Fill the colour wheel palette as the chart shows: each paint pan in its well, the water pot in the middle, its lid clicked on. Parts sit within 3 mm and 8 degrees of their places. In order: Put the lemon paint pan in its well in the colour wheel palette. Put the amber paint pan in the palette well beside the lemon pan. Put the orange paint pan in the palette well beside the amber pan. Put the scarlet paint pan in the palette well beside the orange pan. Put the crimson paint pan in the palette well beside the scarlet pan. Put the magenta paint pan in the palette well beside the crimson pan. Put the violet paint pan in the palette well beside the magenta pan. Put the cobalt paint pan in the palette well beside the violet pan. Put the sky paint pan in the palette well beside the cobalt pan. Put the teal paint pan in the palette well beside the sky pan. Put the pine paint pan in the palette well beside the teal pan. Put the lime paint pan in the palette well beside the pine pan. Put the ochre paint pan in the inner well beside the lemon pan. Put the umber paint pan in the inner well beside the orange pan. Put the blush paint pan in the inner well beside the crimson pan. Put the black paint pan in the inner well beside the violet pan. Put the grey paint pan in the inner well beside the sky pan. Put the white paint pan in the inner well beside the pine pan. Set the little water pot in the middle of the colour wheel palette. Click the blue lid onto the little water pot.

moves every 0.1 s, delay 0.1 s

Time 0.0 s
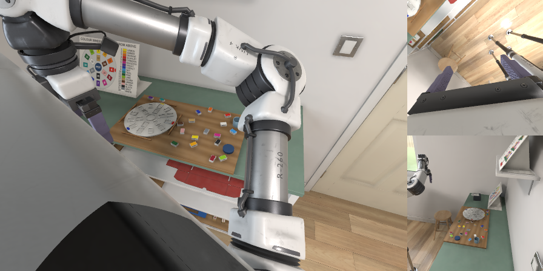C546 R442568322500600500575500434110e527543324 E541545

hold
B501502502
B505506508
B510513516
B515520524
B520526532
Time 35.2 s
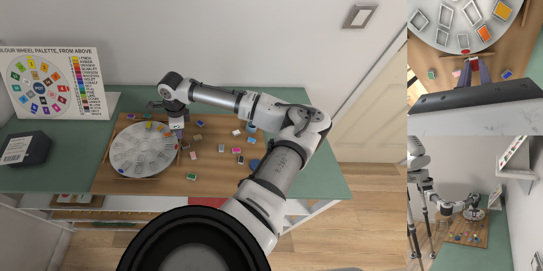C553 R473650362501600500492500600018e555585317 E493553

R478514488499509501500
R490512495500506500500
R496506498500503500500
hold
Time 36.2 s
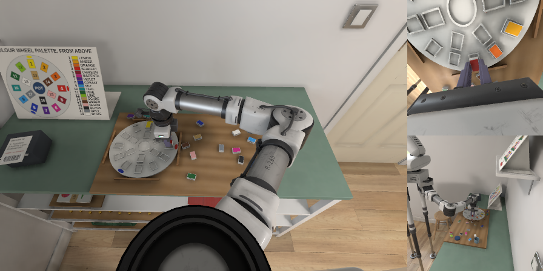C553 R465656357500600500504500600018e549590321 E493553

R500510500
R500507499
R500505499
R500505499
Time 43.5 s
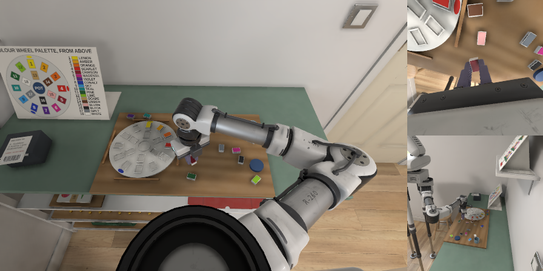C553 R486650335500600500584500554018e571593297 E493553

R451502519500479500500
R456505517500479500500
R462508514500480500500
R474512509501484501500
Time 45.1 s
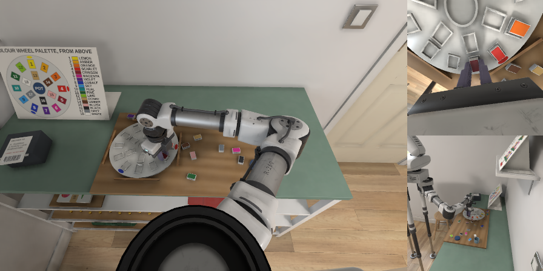C553 R461660344500600500553500585018e549596320 E493553

hold
hold
hold
R500501500500500500515
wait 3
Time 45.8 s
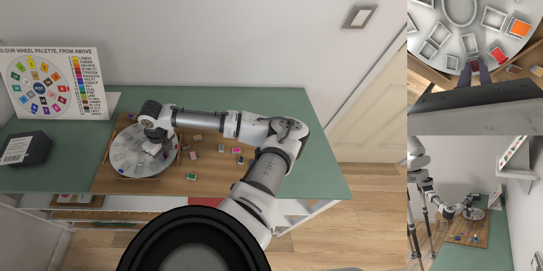C553 R461661345500600500553500585018e549597319 E493553

hold
hold
R500496500
R500490500e500492502
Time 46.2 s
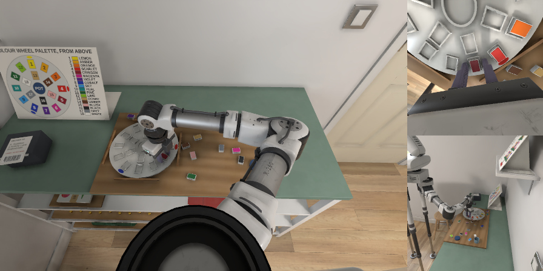C553 R461661345500600500553500585033e549597319 E493553

R507483501500499500500
R519479502500496500500
R533481504500492500494
R544488505500488500500
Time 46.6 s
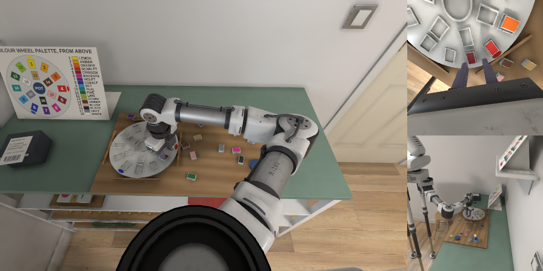C553 R466654345500600500550500586033e552593318 E493553

R550494507500486500500e535488469
R553498506500486500500e534487466
R553500506500486499500
R553500506500486499500
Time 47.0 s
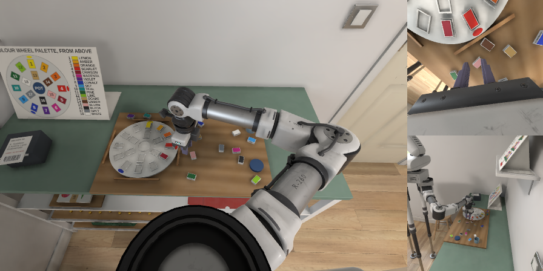C553 R487651348500600500533500594027e565588306 E493553

R553500507500486500500
R553500507500486500500
R553501506500485499500e518490469
R553502506500485499500
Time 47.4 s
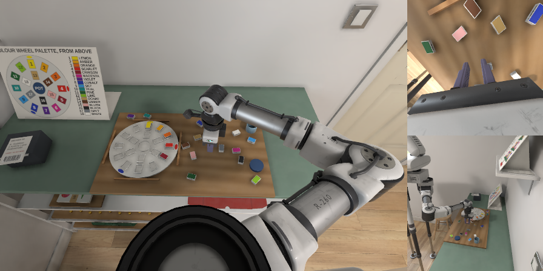C553 R508652350499600500514500599027e576586292 E493553

R550504506500486500500
R544508506500486500500
R533513504500487499500
R520515502501490499500
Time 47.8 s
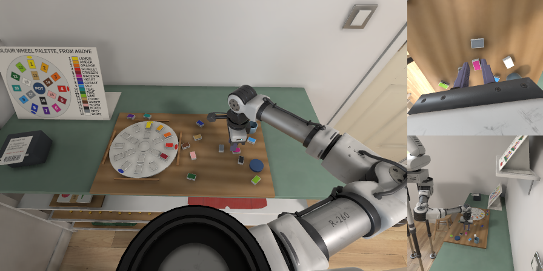C553 R527654353500600500493500600027e581584281 E493553

R509512501501494500500
R503506501500497500500
hold
hold
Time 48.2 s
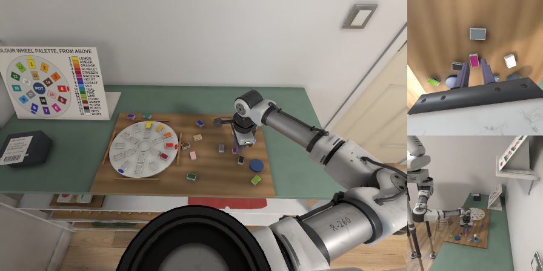C553 R531658353500600500485500599027e582586278 E493553

hold
R499501500500502500503
R498503501500503500500
R499507501500503500500e499502502
R500510501e499502502
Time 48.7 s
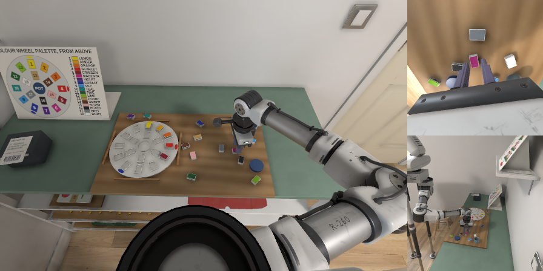C553 R531659353500600500488500599027e581586279 E493553

R500510500
R499507500
R500504500
hold
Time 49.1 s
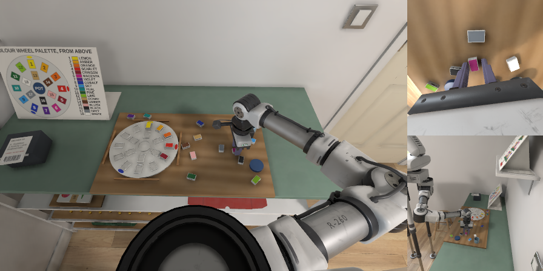C553 R531662353500600500489500599030e581587279 E493553

hold
R500500500500500500470
hold
hold
hold
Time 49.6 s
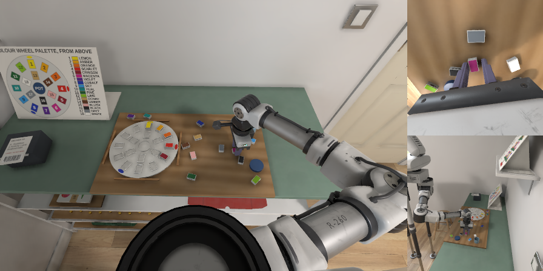C553 R531663353500600500489500599025e581588279 E493553

hold
hold
R500498500
R500493500
R498486499
